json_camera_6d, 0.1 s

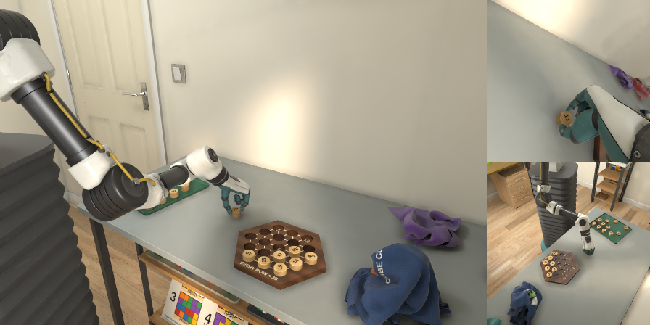R -25 150 1046, 1 92 40, 91 -17 38, 15, tips 15 25 124, 15 66 125, 7 44 69, -10 40 61, -21 40 55. Base. Camera 1359, -1 -92 -40
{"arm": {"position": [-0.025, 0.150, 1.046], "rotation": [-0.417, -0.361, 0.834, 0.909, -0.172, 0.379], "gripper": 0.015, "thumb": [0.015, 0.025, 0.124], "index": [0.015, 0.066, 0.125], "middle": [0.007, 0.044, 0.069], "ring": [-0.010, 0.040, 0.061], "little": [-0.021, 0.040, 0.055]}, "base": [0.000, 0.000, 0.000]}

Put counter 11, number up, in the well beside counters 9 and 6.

{"arm": {"position": [-0.024, 0.137, 1.039], "rotation": [-0.417, -0.361, 0.834, 0.909, -0.173, 0.379], "gripper": 0.000, "thumb": [0.016, 0.039, 0.121], "index": [0.017, 0.053, 0.121], "middle": [0.007, 0.044, 0.066], "ring": [-0.010, 0.040, 0.058], "little": [-0.021, 0.040, 0.053]}, "base": [0.000, 0.000, 0.000]}
